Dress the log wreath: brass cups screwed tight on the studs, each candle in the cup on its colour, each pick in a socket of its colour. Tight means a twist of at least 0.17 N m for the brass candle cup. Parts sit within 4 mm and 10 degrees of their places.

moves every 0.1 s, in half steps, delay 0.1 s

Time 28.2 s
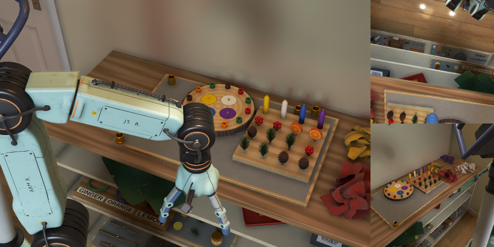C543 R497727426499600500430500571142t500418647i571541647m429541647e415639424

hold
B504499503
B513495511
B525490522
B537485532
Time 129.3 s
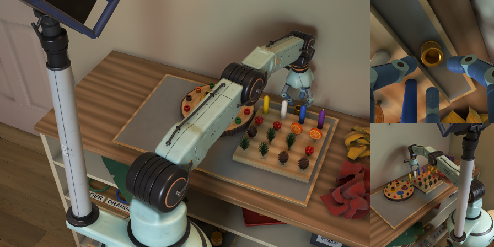C543 R592795594511599503599489505041t500472646i525514646m475515646e531717526

R500508502
hold
hold
R502514502
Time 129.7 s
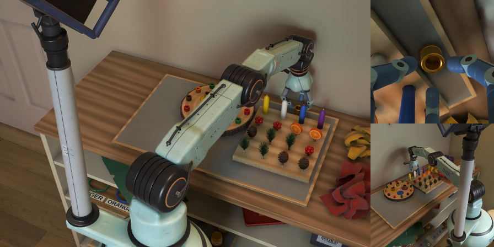C543 R592797594512599503599488507041t500472646i525514646m475515646e531718526

R501530506
R501536504
R500530502
R500518500
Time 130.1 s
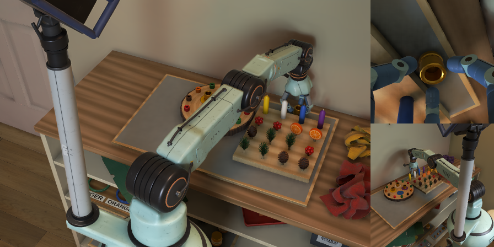C543 R592803595512599503599488507041t500472646i525514646m475515646e531724527

hold
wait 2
Rt500504500i496498500m504498500
R500500502
Rt500504500i496498500m504497500
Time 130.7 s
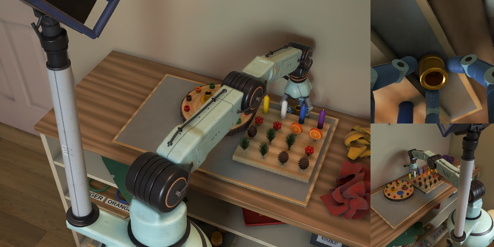C543 R592804595512599503599488507040t500472646i524514646m475515646e531725527

Rt500504500i496498500m504497500
Rt500504500i496498500m504497500
Rt500504500i496498500m504498500
Rt500501500i499499500m501499500
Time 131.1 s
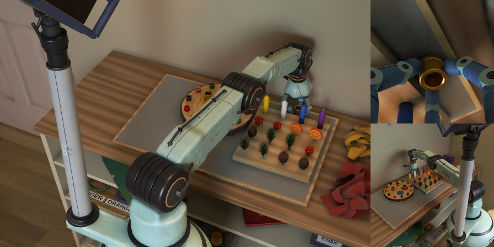C543 R592804595512599503599488507029t500478647i520511647m480511647e531726527

Rt500505498i493496497m507496497
Rt500509496i487493494m513493494
Rt500512495i484491492m516491492
Rt500511495m515492492
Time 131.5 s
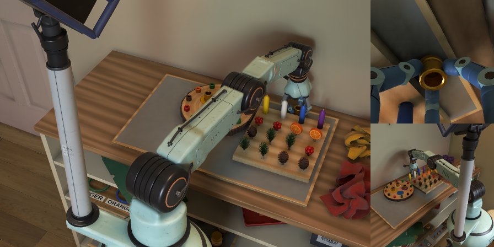C543 R592805595512599503599488507026t500479646i518511647m482510647e531726527

Ri486492492
hold
hold
Ri486492493
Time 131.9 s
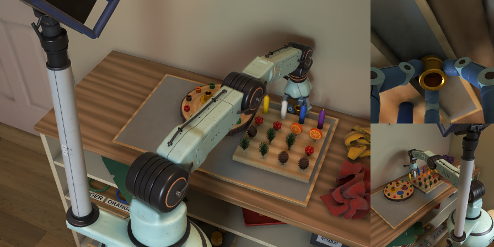C543 R592805595512599503599488507025t500479646i518510646m482510646e531726527

hold
R500488500500498500500
R500468500500494500500
R500442500496480499500
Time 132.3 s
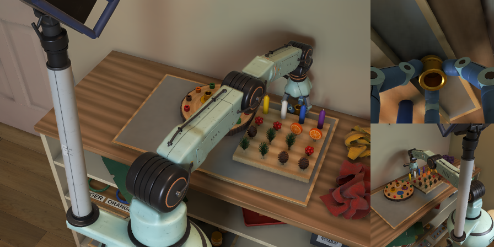C543 R592803595512599503599488509025t500479646i518510646m482510646e531725527

R498418500494460501500
R494402499491442503500
R490394498489428502500
R476408500489424502500
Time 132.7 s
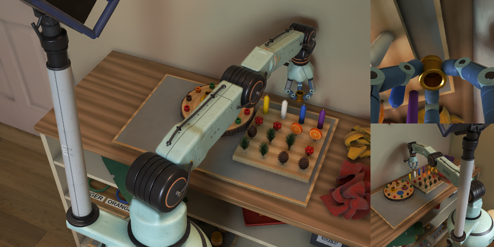C543 R592787595510599502593490536025t500479646i518510646m482510646e531719526

R458438499491430503500
R448458498494434501500
R434470498491426503500
R417482501491412503500
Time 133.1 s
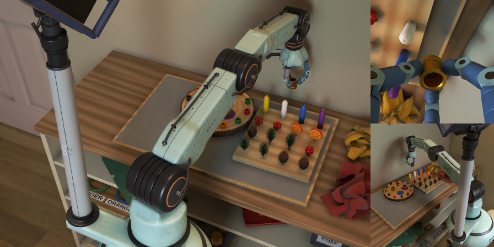C543 R582771595508600501555495584025t500479646i518510646m482510646e527704525

R409488502491404505500
R405486499491400505500
R407488499491402505500
R409488500493402505500
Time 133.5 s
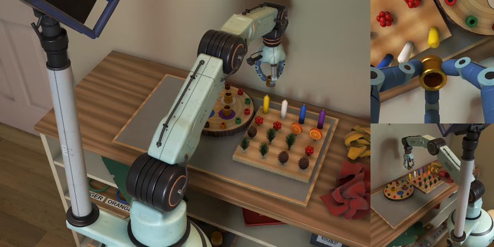C543 R562768595505600499485502599025t500479646i518510646m482510646e517688524

R413490500493402505500
R413488500493402507500
R411488500493402507500
R411488500495400507500
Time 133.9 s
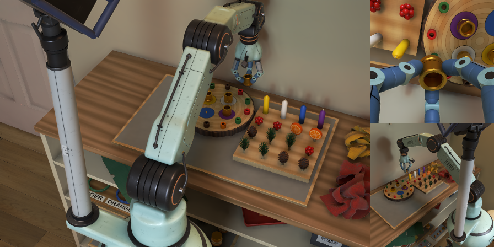C543 R542766595502600496422504562025t500479646i518510646m482510646e507679522

R409488500495400507500
R407488499494400509500
R409494500496402510500
R411502500496402510500
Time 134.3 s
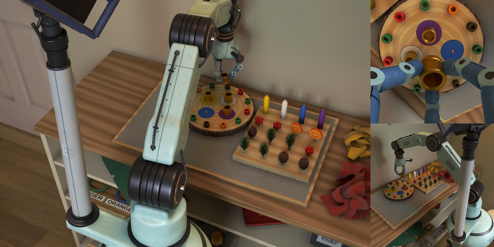C543 R522763595500600493400499491025t500479646i518510646m482510646e498673521

R429532501496406510500
R457578501496412510500i487491493
R481604503496420510500
R494608501498428510500
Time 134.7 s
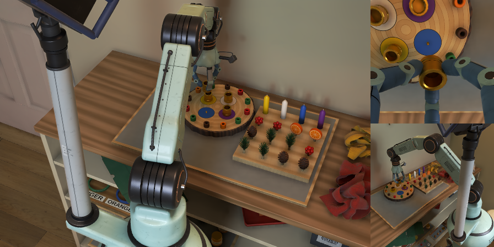C543 R509775595499599490429492430025t500479646i518510646m482510646e492674524

R498592500501446508500
R498568500501468504500
R500540500500484502500
R500516500
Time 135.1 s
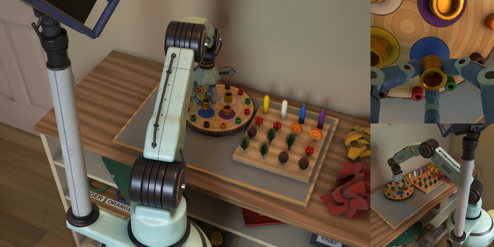C543 R508793595497599488458488410025t500479646i518510646m482510646e494683530

hold
hold
R500504498
R500510498
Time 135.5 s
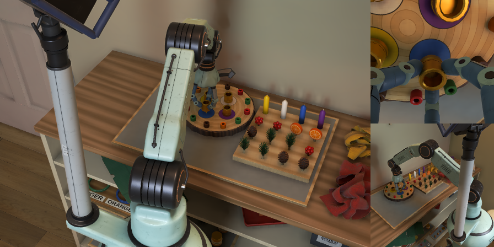C543 R508794595497599488459488410025t500479646i518510646m482510646e494685531

R502512500
R502512500
R500512500
R500510500
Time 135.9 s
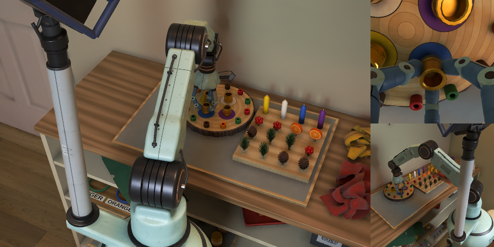C543 R508796595497599488459488410025t500479646i518510646m482510646e494686532

R500506500
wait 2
Rt500505498i493496497m507496497
Rt500499500i499500500m501500500
Rt500498500i502501500m498501500
Rt500496500i504502500m497502500
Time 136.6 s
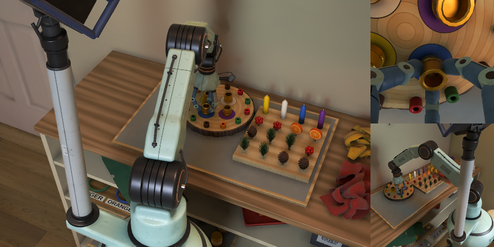C543 R508797595497599488459488410027t500479646i519511646m482511646e494687532

Rm497502500
hold
Rt500498500m498501500
Ri501501500
R500500500502500498500
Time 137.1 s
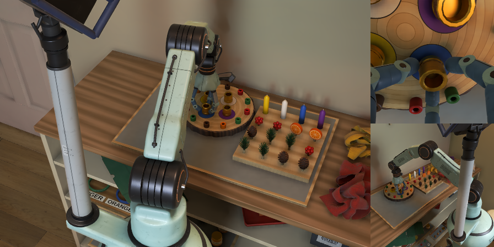C543 R508798595497599488459488410036t500474646i523513646m478513646e494687532

R500500498506498499500m499500500
R500500498511496498500t500499500
R500500498511496498500
R498500498511496498500
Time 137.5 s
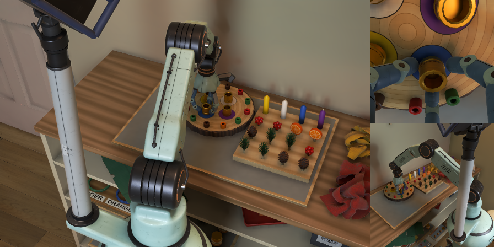C543 R508798595499600493461493408037t500473646i523513646m477513646e494684531

R500500500511498498500
R500500500508498499500
hold
hold
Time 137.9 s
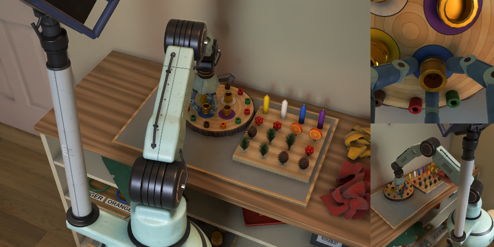C543 R508798595500600500462500407038t500473646i523513646m477513646e493681529

hold
R500502500500502500500t500504500i496498500m504498500
R500502500500506500500
R500500500500516500500m504498500
R500500500500526500500t500504500i496498500m504498500
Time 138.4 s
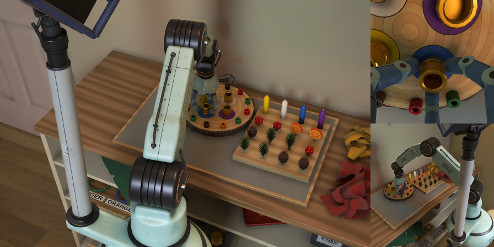C543 R508798595500600500461500408034t500475646i522513646m478512647e494681529

R500500500500538500500i496498500m500499500
R500500500500550500500t500504501i501500500m499500500
R500500500500574500500t500501499i496498498m504497498
R500500500500598500500t500505498i491496496m510494496
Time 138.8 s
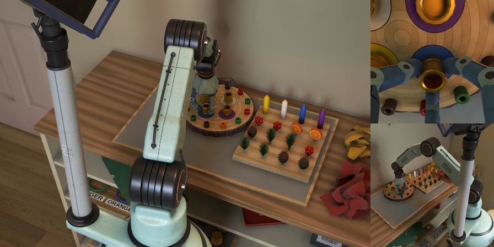C543 R508798595500600500437500423029t500478647i520511647m480512647e494681529

R500500500500610500500t500507497i488494495m512493495
R500500500500610502500t500508497i487494495m511493495
R500500500500610502500t500508496i486494494m512492494
R500500500500610500500t500509496
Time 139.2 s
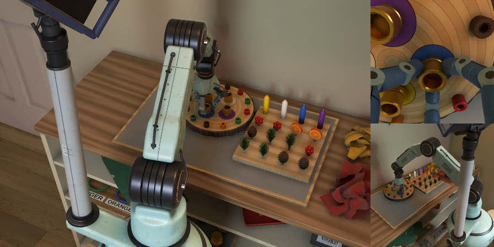C543 R508798595500600500401500490026t500479646i519510646m482511646e493681529

R500500500500610500500
R500500500500612502500
R500500500500610502500
R500500500500610500500
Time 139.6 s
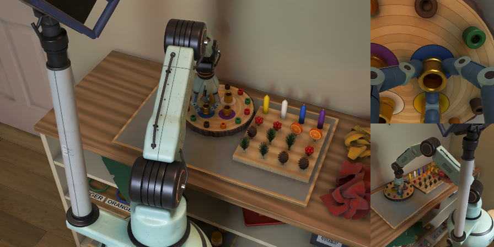C543 R508798595500600500426500567025t500480646i519510646m482510646e494681529

R500500500500610500500
R500500500500610502500
R500500500500608502500
R500500500500610500500
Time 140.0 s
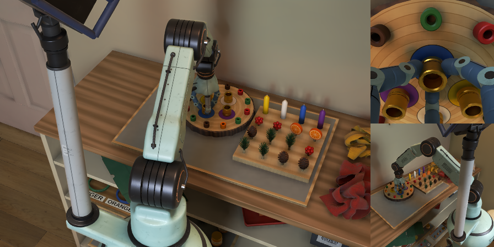C543 R508798595500600500500500600025t500480646i519510646m482510646e493681529

R500500502500610500500
R500500502500610500500
R500500500502610502500
R500500500502610502500
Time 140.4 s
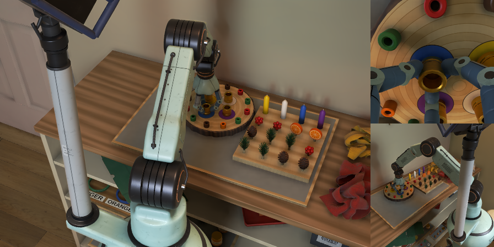C543 R508798595500600500574500567025t500480646i518510646m482510646e493681529

R500500500500610500500
R500500502500610500500
R500500502500608502500
R500500500500610502500
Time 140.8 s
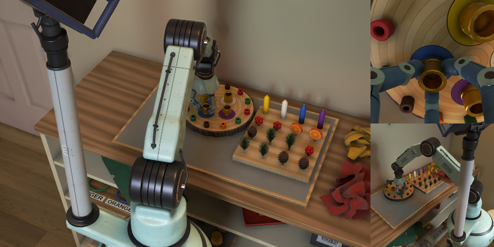C543 R508798595500600500600500490025t500480646i518510646m482510646e493681529

R500500500500612500500
R500500500500610500500
R500500500500610500500
R500500500500606500500
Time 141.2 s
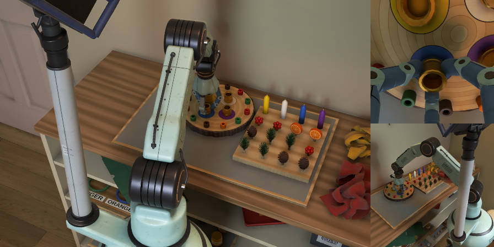C543 R508798595500600500567500426025t500480646i518510646m482510646e493681529

R500500500500584500500
R500500500500558500500
R500500500500530500500
hold
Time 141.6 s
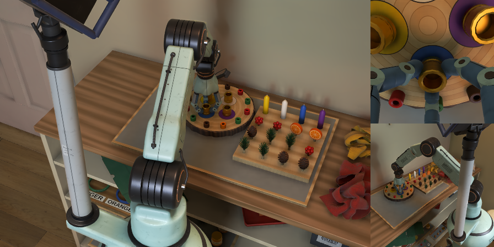C543 R508798595500600500499500400025t500480646i518510646m482510646e493681529

R500500500500502500500
hold
hold
R500500500500498500500t500507497i490495496m510495496
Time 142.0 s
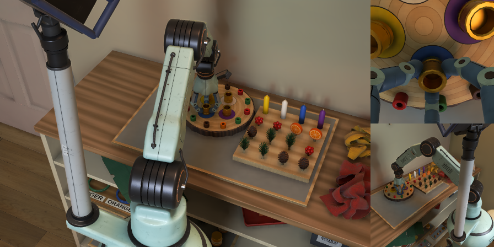C543 R508798595500600500495500400025t500480646i518510646m482510646e493681529

R500500500500494500500t500502499i497498499m503498499
R500500500500480500500t500499500i501501500m499501500
R500500500500466500500t500497500i503502500m497502500
R500500500500458500500t500496500i503502500m497502500
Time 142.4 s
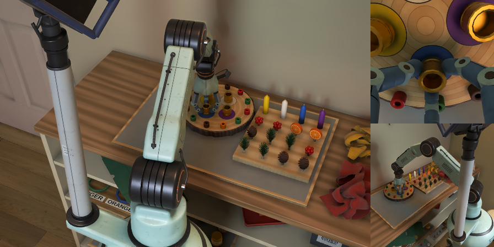C543 R508798595500600500502500400027t500479646i519510647m481510647e493681529

R500500500500450500500
R500500500500428500500i502501500m498501500
R500500500500404500500t500499500m499501500
R500500500500392500500t500499500
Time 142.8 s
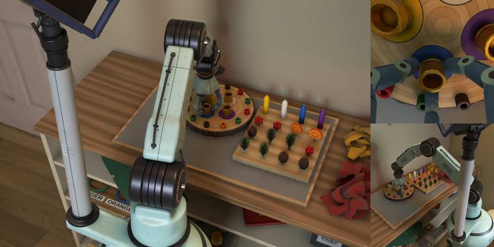C543 R508798595500600500542500409034t500475646i522512647m478512647e493681529

R500500500502390500500
R500500500502390500500
R500500500500392498500
R500500500500388498500
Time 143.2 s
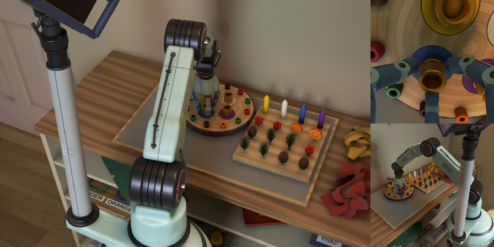C543 R508798595500600500595500469036t500474646i523513646m477513647e494681529

R500500500500390500500
R502500500500390500500
R500500500500392498500
R500500500500390498500
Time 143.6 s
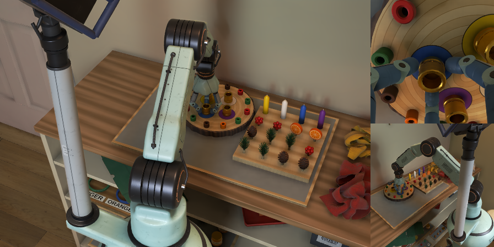C543 R508798595500600500586500551036t500474646i523513646m477513647e494681529

R500500500500390498500
R500500500500390500500
R500500500498390500500
R500502500500388498500
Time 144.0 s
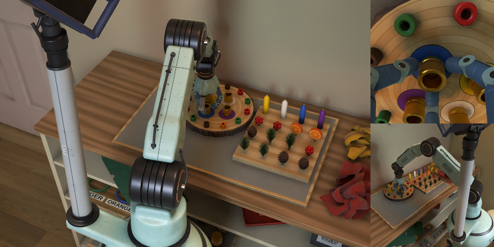C543 R508798595500600501521500598036t500474646i523513646m477513647e493681529

R500500502500390498500
R500498500500392498500
R500500500500390500500
R500500500500390500500
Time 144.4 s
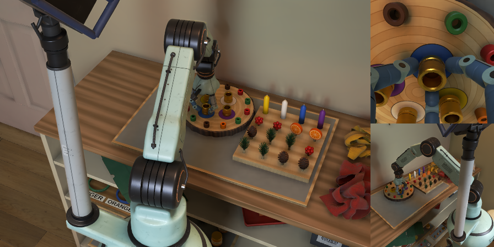C543 R508798595500600500441500581036t500474646i523513646m477513647e493681529

R500500500500390498500
R500500500500388498500
R500500500500392498500
R500500500500392498500
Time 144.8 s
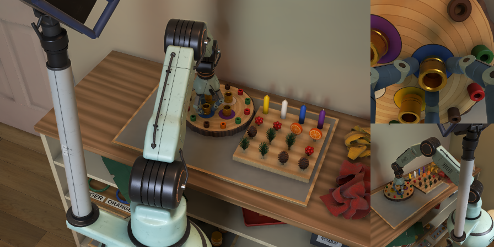C543 R508798595500600500402500520036t500474646i523513646m477513647e493681529

R500500500500390498500
R500500500500388500500
R500500500500394500500
R500500500500416498500
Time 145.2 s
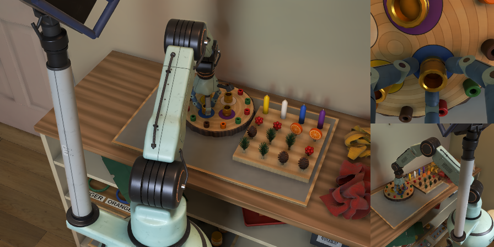C543 R508798595500600500419500441036t500474646i523513646m477513647e494681529

R500500500500444498500
R500500500500472500500
hold
hold
